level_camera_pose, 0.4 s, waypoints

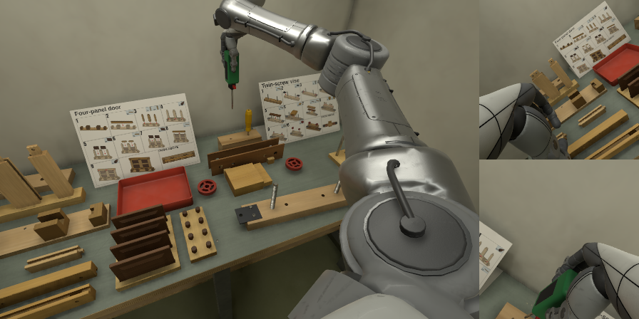R -32 277 833, 0 100 0, -36 0 93, 36, tips 14 24 134, 25 75 136, 7 76 135, -12 75 132. L -519 363 151, 0 100 0, 35 0 -94, 8, tips 17 -33 123, 18 -68 123, 6 -47 80, -11 -43 71. Base. Head -41 40. Camera 1480, 0 65 76, 100 0 0
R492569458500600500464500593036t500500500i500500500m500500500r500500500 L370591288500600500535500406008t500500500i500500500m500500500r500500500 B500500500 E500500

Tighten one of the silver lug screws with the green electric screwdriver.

R498585446500600500460500592021t503535488i498479493m500489496r500494498 L371591288500600500535500406008 E501500
